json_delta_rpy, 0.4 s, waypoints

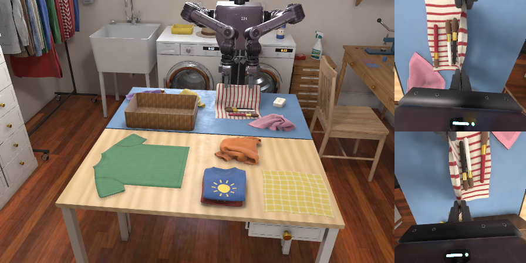R 543 -53 144, 3 1 -100, 100 0 3, 6. L 536 82 144, 2 1 -100, -100 -1 -2, 2. Base. Camera 2268 -43 870, -85 -8 -51, -10 99 0

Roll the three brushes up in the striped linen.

{"right": {"position": {"x": -25.1, "y": -0.9, "z": -9.3}, "rotation": {"roll": -0.1, "pitch": -2.5, "yaw": 0.1}}, "left": {"position": {"x": -23.8, "y": -0.7, "z": -8.8}, "rotation": {"roll": 0.1, "pitch": -2.6, "yaw": 0.0}, "grip": 0.03}}
